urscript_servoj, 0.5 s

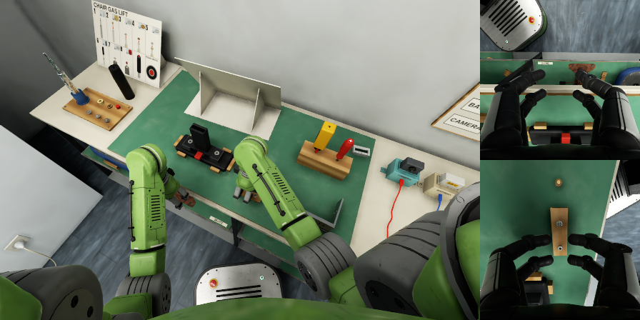R joints -21 -33 75 51 38 -114 -89, 410 -69 57, 0 0 -100, -84 54 0, 22, tips 18 -19 130, 18 19 130, -18 19 130, -18 -18 131. L joints 0 -15 26 101 123 144 0, 402 197 74, 0 0 -100, 55 83 0, 46, tips 18 31 147, 18 -31 147, -18 -31 147, -18 31 146. Torso joints 744. Base. Camera 99 -7 815, 50 -5 -86, -10 -99 0
servoj([-0.3692, -0.5771, 1.3074, 0.8939, 0.6584, -1.9907, -1.5476]) # right
rq_move(211) # right
set_thumb([0.018, -0.019, 0.130]) # right
set_index([0.018, 0.019, 0.130]) # right
set_middle([-0.018, 0.019, 0.130]) # right
set_ring([-0.018, -0.018, 0.131]) # right
servoj([-0.0010, -0.2647, 0.4476, 1.7578, 2.1479, 2.5123, -0.0074]) # left
rq_move(163) # left
set_thumb([0.018, 0.031, 0.147]) # left
set_index([0.018, -0.031, 0.147]) # left
set_middle([-0.018, -0.031, 0.147]) # left
set_ring([-0.018, 0.031, 0.146]) # left
set_torso([0.744])
set_base([0.000, 0.000, 0.0000])

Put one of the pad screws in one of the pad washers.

servoj([-0.3689, -0.5451, 1.2618, 0.8770, 0.6356, -1.9469, -1.5708]) # right
set_index([0.018, 0.020, 0.131]) # right
set_ring([-0.018, -0.019, 0.131]) # right
servoj([-0.0009, -0.2640, 0.4475, 1.7570, 2.1479, 2.5124, -0.0075]) # left
rq_move(162) # left
set_index([0.018, -0.032, 0.147]) # left
set_base([0.000, 0.000, -0.0002])
